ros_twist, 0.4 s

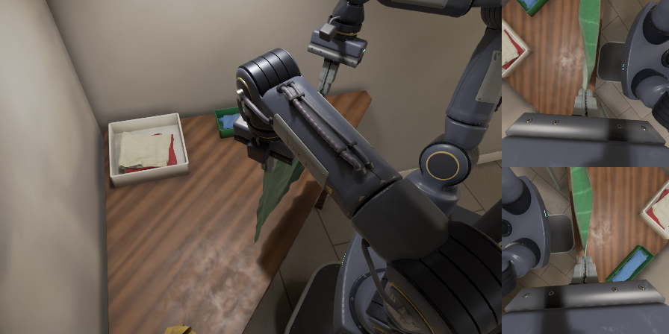R 385 -141 367, 0 24 -97, 100 -1 0, 2. L 387 129 368, 0 -17 -99, -100 0 0, 2. Base. Camera 225 520 889, 28 -55 -78, -87 -50 4

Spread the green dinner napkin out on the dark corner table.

right_twist: {linear: {x: -0.135, y: -0.001, z: -0.030}, angular: {x: 0.02, y: 0.00, z: 0.00}}
right_gripper: {position: 0.003}
left_twist: {linear: {x: -0.135, y: 0.003, z: -0.029}, angular: {x: 0.04, y: 0.00, z: -0.02}}
left_gripper: {position: 0.003}
cmd_vel: {linear: {x: 0.000, y: 0.000}, angular: {z: 0.000}}
